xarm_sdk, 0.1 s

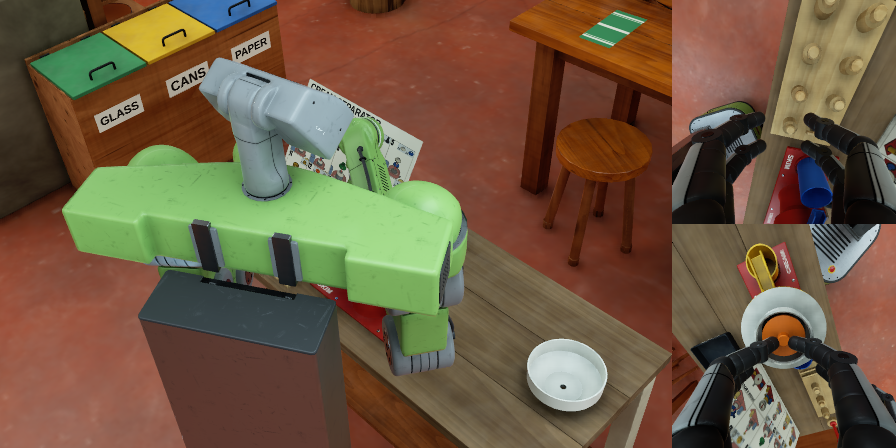R 511 20 970, 0 0 -100, -63 78 0, 9, tips 18 -12 146, 18 12 146, -18 46 148, -18 -46 147. L 542 280 859, 0 0 -100, 95 -31 0, 42, tips 18 29 147, 18 -29 147, -18 -29 146, -18 29 147. Base. Camera -713 -381 2174, 69 27 -68, 30 -95 -7
right.set_servo_cartesian([511.1, 20.1, 970.1, -179.9, -0.2, -141.2])
right.set_gripper_position(57)
right.move_thumb(18.2, -12.2, 146.3)
right.move_index(18.4, 12.4, 146.2)
right.move_middle(-18.4, 46.5, 147.7)
right.move_ring(-18.4, -45.9, 147.4)
left.set_servo_cartesian([541.7, 280.3, 859.1, -179.9, 0.3, 71.9])
left.set_gripper_position(284)
left.move_thumb(18.3, 29.1, 146.5)
left.move_index(18.4, -29.0, 146.5)
left.move_middle(-18.4, -28.7, 146.4)
left.move_ring(-18.4, 28.7, 146.7)
base.move(0.0, 0.0, 0.0)

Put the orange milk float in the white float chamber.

right.set_servo_cartesian([511.8, 20.0, 958.9, -179.9, 0.0, -141.2])
right.set_gripper_position(0)
right.move_thumb(18.2, -3.2, 142.1)
right.move_index(18.4, -0.1, 141.2)
right.move_middle(-18.4, 46.8, 147.7)
right.move_ring(-18.4, -46.3, 147.4)
left.set_servo_cartesian([541.6, 280.3, 859.1, -179.9, 0.2, 71.9])
left.set_gripper_position(285)
left.move_thumb(18.3, 29.2, 146.5)
left.move_index(18.4, -29.6, 146.5)
left.move_middle(-18.4, -28.6, 146.6)
left.move_ring(-18.4, 29.0, 146.8)
